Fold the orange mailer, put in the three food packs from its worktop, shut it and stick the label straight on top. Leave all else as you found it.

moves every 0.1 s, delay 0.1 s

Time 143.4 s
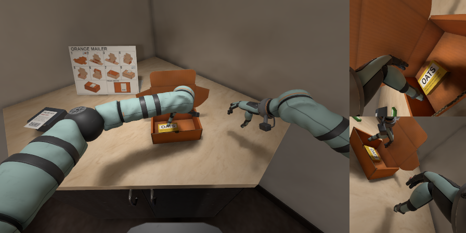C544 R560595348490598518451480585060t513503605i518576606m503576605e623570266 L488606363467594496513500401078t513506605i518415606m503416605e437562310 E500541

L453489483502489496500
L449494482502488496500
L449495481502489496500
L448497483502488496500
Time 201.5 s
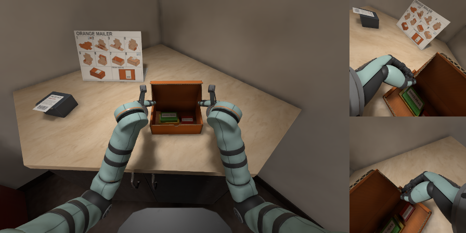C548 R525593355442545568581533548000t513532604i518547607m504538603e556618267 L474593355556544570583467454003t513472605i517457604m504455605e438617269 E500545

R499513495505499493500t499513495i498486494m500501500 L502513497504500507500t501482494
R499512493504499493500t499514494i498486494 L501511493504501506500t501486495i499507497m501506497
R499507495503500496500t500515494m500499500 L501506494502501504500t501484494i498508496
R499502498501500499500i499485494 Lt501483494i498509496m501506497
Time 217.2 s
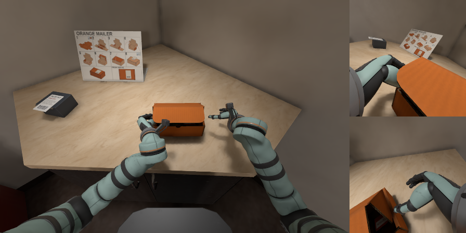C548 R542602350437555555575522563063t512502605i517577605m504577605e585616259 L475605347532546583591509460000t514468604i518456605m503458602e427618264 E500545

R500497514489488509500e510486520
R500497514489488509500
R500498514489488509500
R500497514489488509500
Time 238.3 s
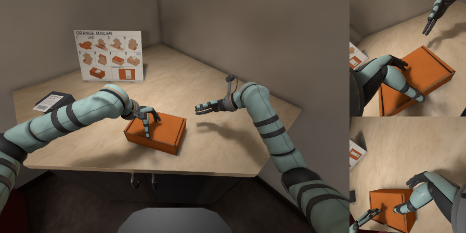C548 R522597350403522494516584552063t512501605i517577605m503577605e589601280 L477600331526594479471486405080t512509604i518413605m502419607e392573290 E500545

Lm501496499
hold
hold
hold
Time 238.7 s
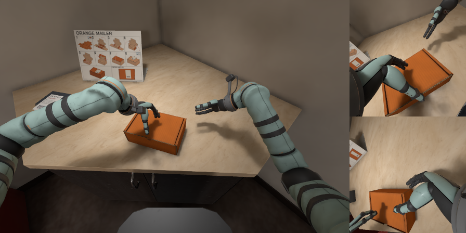C548 R522596350403522494516584552063t512501605i517577605m503577605e589601280 L477596331526594478471486405081t512508604i518414605m503414605e392570291 E500545

hold
L500499498
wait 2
L479493502504499502500t500496500i500503500m500503500
L458488504508498504500t500490500i500508500m500508500
L450486504509498504500t500487500i500512500m500512500
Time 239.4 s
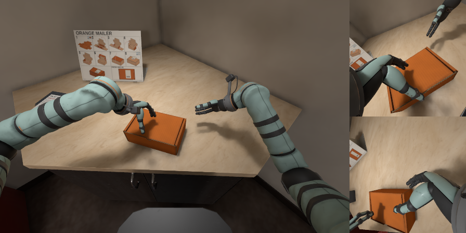C548 R522596350403522494516584552063t512501605i517577605m503577605e589601280 L471594332524595483473490404077t513505604i518416605m503415605e389569289 E500545

L450486505508498505500t500489500i500511500m500512500
L451487505508498505500t500495500i500503500m500502500
L453487506509498505500t501484499i500510499m500505499e477488467
L453487506509497505500t500497500i500501500m500501500e480489466
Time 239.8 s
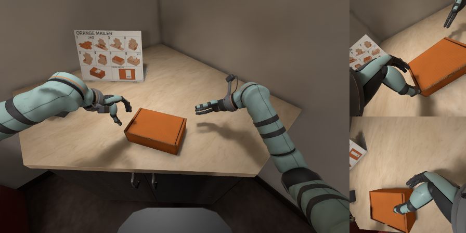C548 R522596350403522494516584552063t512501605i517577605m503577605e590601280 L449589335518598496476501403054t513493604i518427605m503426605e376562275 E500545

L452487505509497505500t501487499i500509500m500507500
L452487505509498505500t500505500i500498500m500501500
L452488505509498505500
L452490505509497504500m500499500
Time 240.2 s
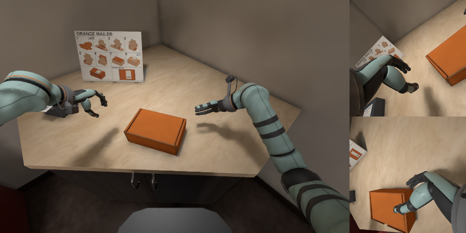C548 R522597350403522494516584552063t512501605i517577605m503577605e589602280 L427584339511599510479513403042t513486604i518432605m503430605e368555259 E500545

L451492506509497504500
L451495506509498505500e496485473
L451499505509498505500t500501500e497493476
L451504505509497505500
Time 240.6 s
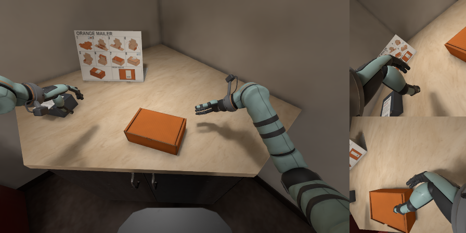C548 R522596350403522494516584552063t512501605i517577605m503577605e590601280 L405582342504597524481524405049t513491604i518429605m503429605e364545245 E500545

L451507505509497505500
L452511504509497505500
L453512504509497505500
L453514505509497505500
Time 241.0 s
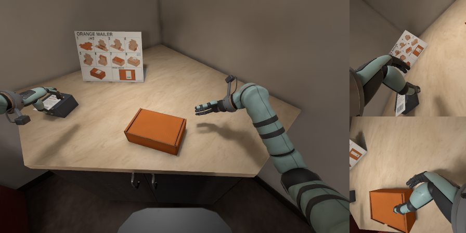C548 R522597351403522494516584552063t512501605i517577605m503577605e590602280 L383586345496593537482536408050t513492604i518429605m503429605e363549237 E500545

L453514505509497505500e501523495
L454513505508497505500e501520499
L454514505508497505500e502522503
L453513506509498505500e505533505
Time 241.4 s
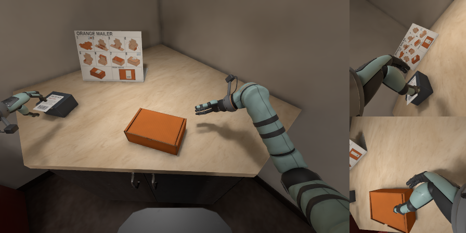C548 R522596350403522494516584552063t512501605i517577605m503577605e590601280 L361592348489587548483546413050t513492604i518429605m503430605e364556234 E500545

L453511506509498505500
L453513505509497505500
L457513505509497505500
L476508504
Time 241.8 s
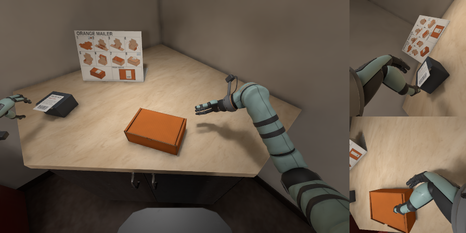C548 R522597350403522494516584552063t512501605i517577605m503577605e590601280 L339598351481578559482557419050t513492604i518429605m503430605e368575238 E500545

hold
L502497500
hold
hold
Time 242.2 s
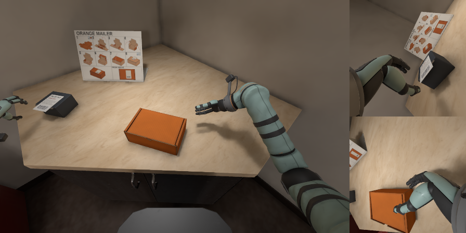C548 R522597350403522494516584552063t512501605i517577605m503577605e590601280 L335600352479576561482558421050t513492604i518429605m503430605e371581242 E500545

hold
L501498499
hold
L502501501504500499500t500494500i500505500m500505500
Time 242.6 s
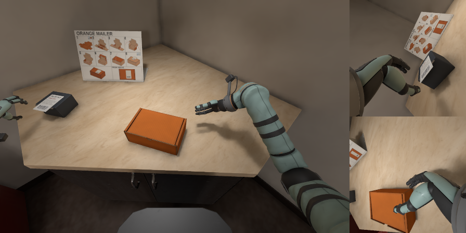C548 R522597350403522494516584552063t512501605i517577605m503577605e590601280 L335600352479576561482558421050t513492604i518429605m503430605e371581242 E500545

L502508503511500498500
L502513505515500497500i500505500m500505500
L502515507515500497500t500496500i500505500m500505500
L502516507515500497500t500496500i500505500m500505500
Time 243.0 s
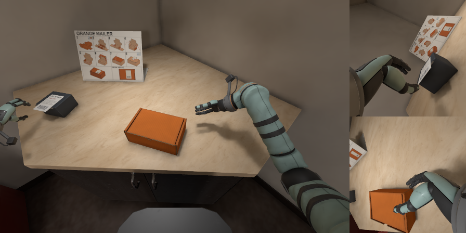C548 R522597350403522494516584552063t512501605i517577605m503577605e590601280 L335604354482566573484571432039t513486604i518435605m503435605e377592246 E500545

L503515506516500497500t500496500i500505500m500505500
L504513508514499497500t500496500i500504500m500505500
L505509512509499498500t500496500i500504500m500505500
L505504515505500499500t500496500i500504500m500505500
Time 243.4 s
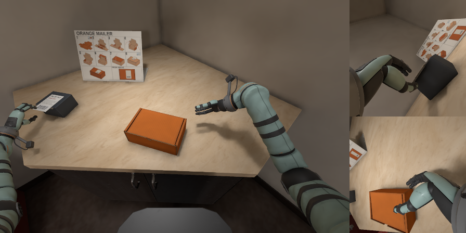C548 R522597350403522494516584552063t512501605i517577605m503577605e590601280 L336610359485550585488585449028t513482604i518441605m504441605e389601257 E500545

L505500517t500496500i500504500m500505500
L505498514t499496500i500504500m500505500
L503497506500499500500t499496500i500504500m500505500
Lt500496500i500505500m500505500
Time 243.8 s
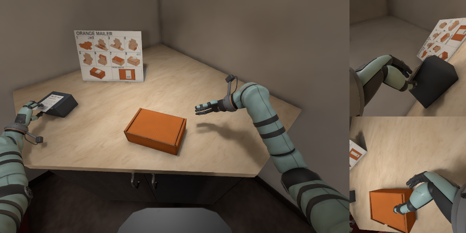C548 R522597350403522494516584552063t512501605i517577605m503577605e590601280 L338611365485547587489587451018t513477604i518445605m504447605e391598266 E500545

Lt500496500i500505500m500505500
Lt500496500i500505500m500505500
Lt500496500i500505500m500505500
Lt500496500i500505500m500505500
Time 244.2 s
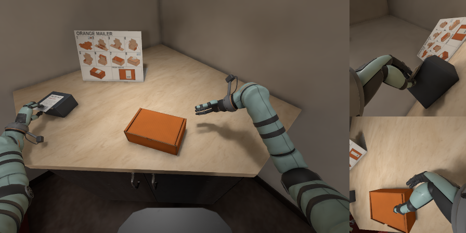C548 R522597350403522494516584552063t512501605i517577605m503577605e590601280 L338611366485547587489587451006t513472604i518452605m504454605e391599267 E500545

L501498499t500495500i500505500m500504500
Lt500495500i500500499m500501500
Lt500497500i500499499
Lt501489496i499510496m500505497
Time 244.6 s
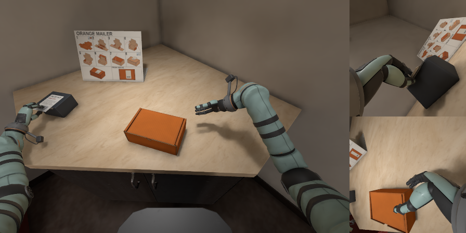C548 R522597350403522494516584552063t512501605i517577605m503577605e590601280 L338611365485547587489587451002t513469605i518453606m503456606e391598267 E500545

Lt503479490i498518493m501510495
Lt504472484i498523489m501514492
hold
Lt503475486
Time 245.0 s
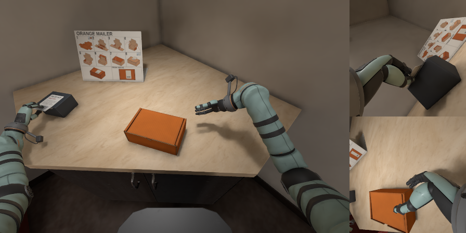C548 R522597350403522494516584552063t512501605i517577605m503577605e589602280 L338610366485547587489587452000t513465603i519456605m504456606e391598267 E500545

L500501496
L499500490
L497499483m501514492
L495496476
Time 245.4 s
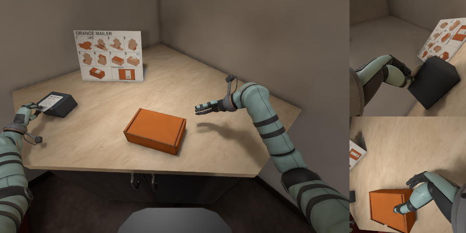C548 R522597350403522494516584552063t512501605i517577605m503577605e589601279 L337610363485547587489587452000t513464603i518456605m504456606e391599265 E500545

L495494475
L495492477
L496486482
L498478488t503481490i498520489m502511493e491498482
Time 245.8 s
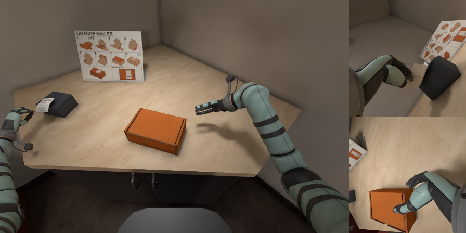C548 R522596350403522494516584552063t512501605i517577605m503577605e590602280 L335608354485547587489587451000t512462602i518455606m503459605e390603257 E500545

L498470489i498518491m501508495e488495481
L498465485t504483491e487493479
L497462481t504482490i498514492m502506497e486491477
L497459479t505481490i498515492e484488476
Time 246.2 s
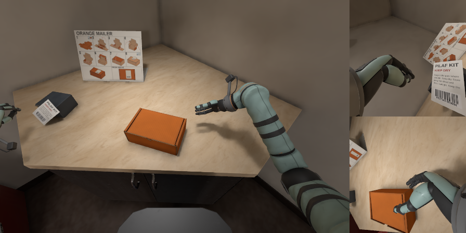C548 R522597350403522494516584552063t512501605i517577605m503577605e590602280 L334593347485547587489586451000t511457600i518462603m502461603e383600244 E500545

L498468484t505482490m502507496e487489482
L500484493t505483490
Lt505483490i498515492
Lm501508495
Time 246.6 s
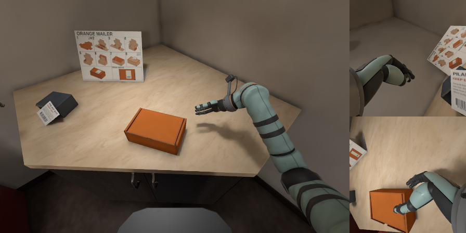C548 R522597351403522494516584552063t512501605i517577605m503577605e590602281 L333585344485547587489586451000t512455600i518463603m503460604e380597239 E500545

Lt504489494i498511494m501506496
Lt502496497i500506497m500504498
Lt500504501i501501500m499501500
L501497498t498508502i500497501m499499501
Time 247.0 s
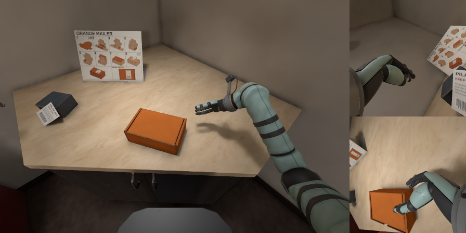C548 R522597350403522494516584552063t512501605i517577605m503577605e590601280 L333585344485547587489587451000t513456600i520463604m504460604e380597239 E500545

L501497498
Li499499500
hold
Lt498505501i501499501
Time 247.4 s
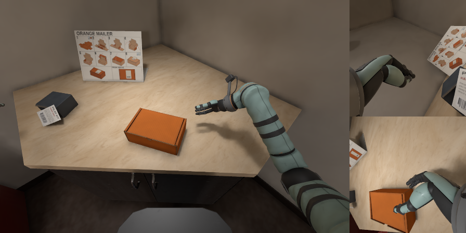C548 R522597350403522494516584552063t512501605i517577605m503577605e590601280 L333585344485547587489587451000t512459600i519461604m503460604e380597239 E500545

hold
Li502498501
Lt497506501
hold
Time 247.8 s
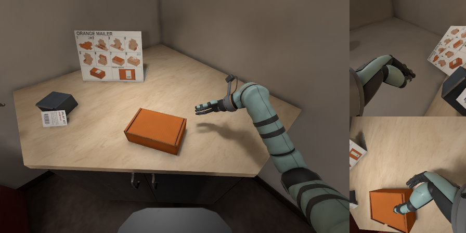C548 R522597350403522494516584552063t512501605i517577605m503577605e590601280 L333585344485547587489587451000t512459599i521460605m503460604e380597239 E500545

hold
hold
Lt497505501
Li501498501
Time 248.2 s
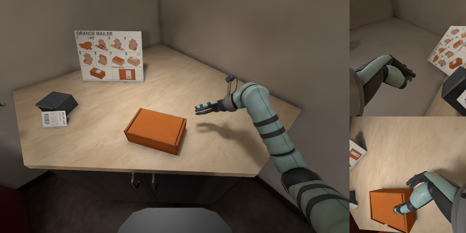C548 R522597350403522494516584552063t512501605i517577605m503577605e590601280 L333585344485547587489587451000t512460599i521460605m503461604e380597239 E500545

hold
hold
Lt496505501
hold
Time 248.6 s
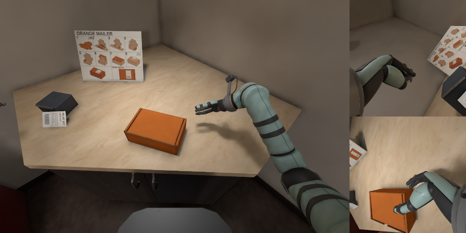C548 R522597350403522494516584552063t512501605i517577605m503577605e590601280 L333585344485547587489587451000t512461599i522458606m503461604e380597239 E500545

Lm500498501
Li499501500
hold
Lt496503502
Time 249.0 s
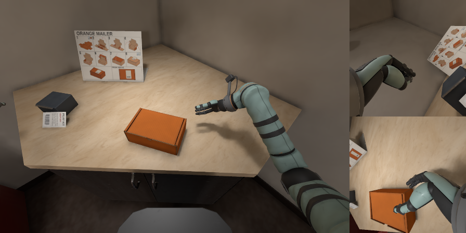C548 R522597350403522494516584552063t512501605i517577605m503577605e590601280 L333585344485547587489587451000t512462599i522458606m503461604e380597239 E500545

hold
hold
hold
Lm500499501
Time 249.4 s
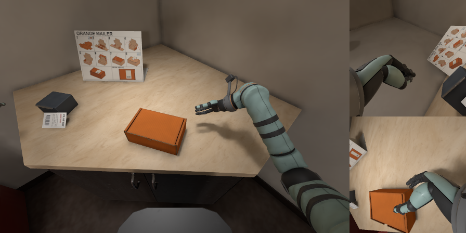C548 R522597350403522494516584552063t512501605i517577605m503577605e590601280 L333585344485547587489587451000t512461599i521458605m503461604e380597239 E500545

hold
Li500501500
hold
hold
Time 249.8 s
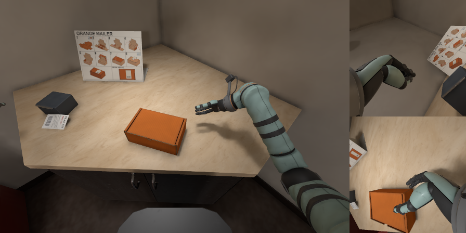C548 R522597350403522494516584552063t512501605i517577605m503577605e590601280 L333585344485547587489587451000t512462600i521458605m503461604e380597239 E500545

hold
Li499501499
hold
L502498499i499501500
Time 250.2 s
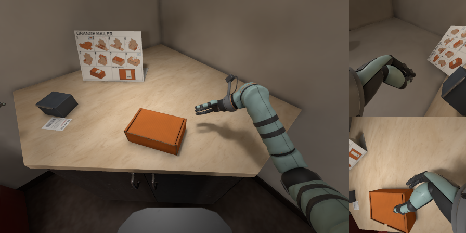C548 R522597350403522494516584552063t512501605i517577605m503577605e590601280 L333585344485547587489587451000t512461600i521459605m503461604e380597239 E500545

L505504501497503504500t496508502i500498501m500494501
L509512503493507509500t496518503i500488503m499483503
L510516504491509511500t496526502i500478502m499475502
L511517505490510511500t499522501i500478501m500483499
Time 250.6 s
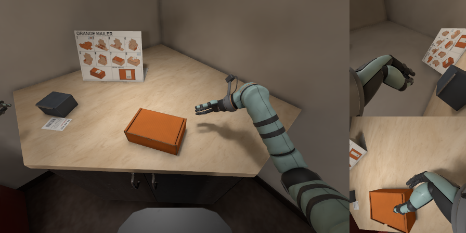C548 R522597351403522494516584552063t512501605i517577605m503577605e590601280 L335589345486552584478582446008t509472602i521452607m503451606e379596240 E500545

L511517505490510511500t501513501i500485500m501487499
L511517505490510511500i499489499
L511516505490510511500t501501501i498492498m500496500
L511516505490509511500t501500501
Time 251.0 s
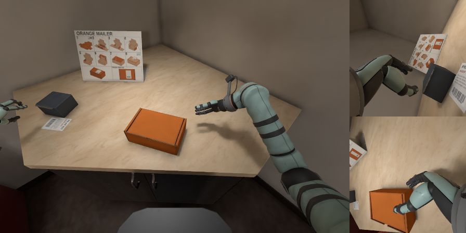C548 R522597350403522494516584552063t512501605i517577605m503577605e590601280 L340598347489562578457567440041t510489603i520435609m504434606e377593243 E500545

L511516505490509511500
L512516505490510511500t501500501i499501498
L512517505490510512500t501499500
L511517505490509512500t501499500
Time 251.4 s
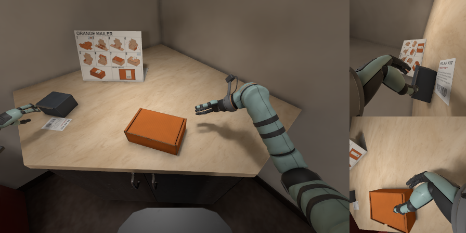C548 R522597350403522494516584552063t512501605i517577605m503577605e590602280 L345607350488571569438549439043t511489604i518433606m503434605e376589248 E500545

L511516505490509511500
L512516505490509511500t501500501
L512516505490510511500
L512517505490510511500
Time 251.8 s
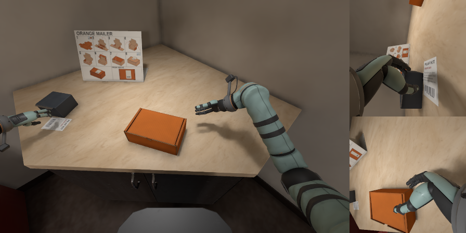C548 R522597350403522494516584552063t512501605i517577605m503577605e590602280 L349616352484579560422527443042t512488604i518434606m503434605e376586253 E500545

L512517505490509511500t501500500
L511516505491509511500
L508510503494506507500
L504502500
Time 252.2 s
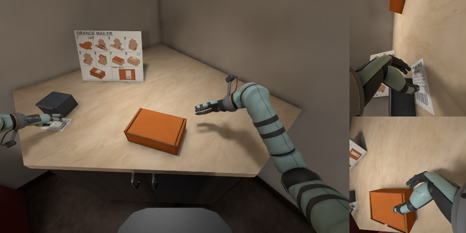C548 R522597350403522494516584552063t512501605i517577605m503577605e590601280 L353624355479583551412507452042t513488605i518434606m503434605e377584260 E500545

hold
L501497498500500500500
hold
L501498499
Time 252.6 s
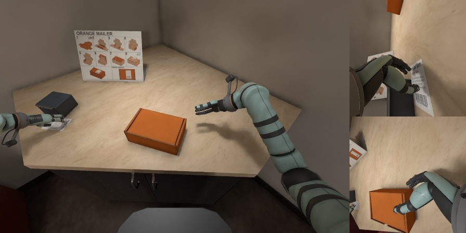C548 R522597350403522494516584552063t512501605i517577605m503577605e590602280 L353624355478584550412505453042t513488605i518434606m503434605e377584261 E500545

hold
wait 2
L501498500
hold
hold
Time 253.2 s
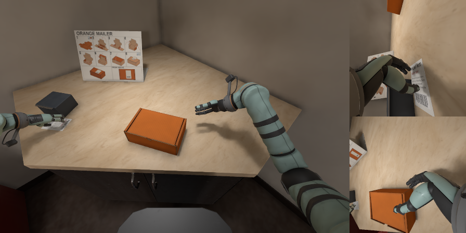C548 R522597350403522494516584552063t512501605i517577605m503577605e590602280 L353624355479584550412506453042t513488605i518434606m503434605e377584262 E500545

L502503499
L501507499501500499500
L501506498
L502503497
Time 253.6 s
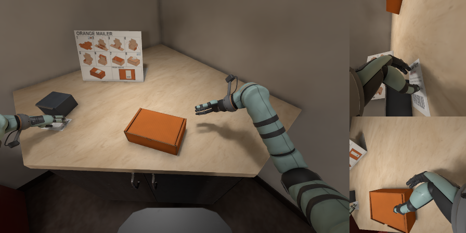C548 R522597350403522494516584552063t512501605i517577605m503577605e590601280 L353627355479584551412507453042t513488605i518434606m503434605e378585262 E500545

L503500494
L504500491
L505500490
L505499490t503500500e495500488
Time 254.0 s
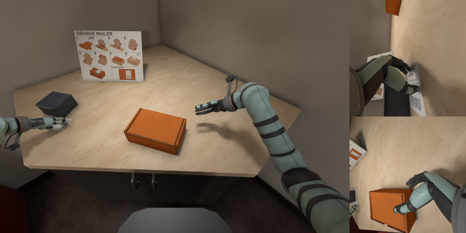C548 R522597350403522494516584552063t512501605i517577605m503577605e590602280 L355627352479583551412507453042t511488604i518434606m503434605e377586258 E500545

L505499490
L505499491i500500499
L504499494
hold
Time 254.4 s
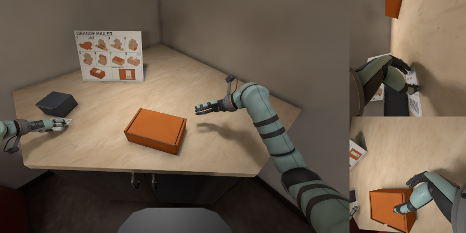C548 R522597350403522494516584552063t512501605i517577605m503577605e590602280 L356627349479584551412507453042t512488604i518434605m503434605e376586254 E500545

Lt503500500
hold
L501497499i500500501
L501489499t504499500
L501479499
L501474498t499500500
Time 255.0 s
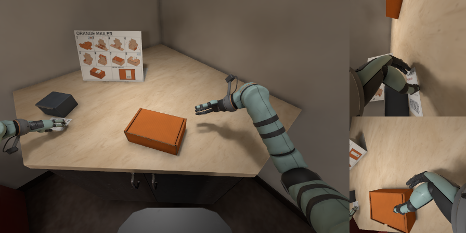C548 R522597350403522494516584552063t512501605i517577605m503577605e590601280 L357626349479584551412507453042t514488604i518433606m503434605e375586253 E500545

L501476498
L501485499
L501494500
hold
